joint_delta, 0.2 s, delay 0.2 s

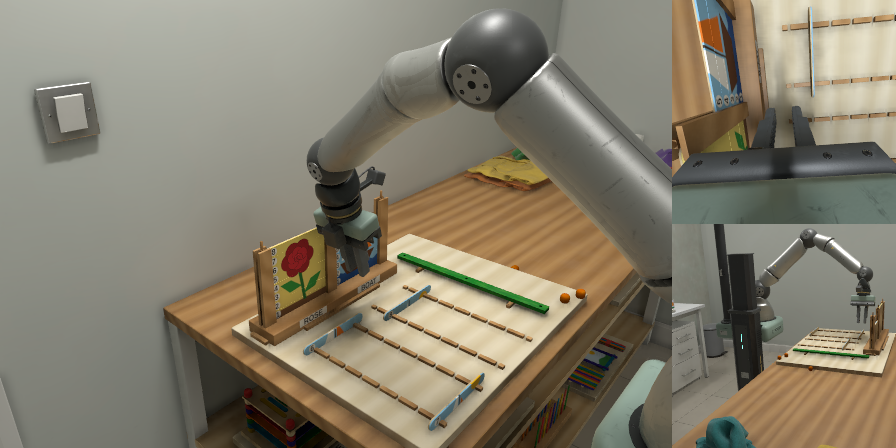R joints 63 42 -34 92 7 52 -95, 19 -564 122, -28 -1 -96, -2 100 0, 20. Torso joints 487. Base. Camera 667 26 593, -65 -64 -40, -70 72 -2

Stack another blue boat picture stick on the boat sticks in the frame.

R442529511531516461557500 T499 B500500500
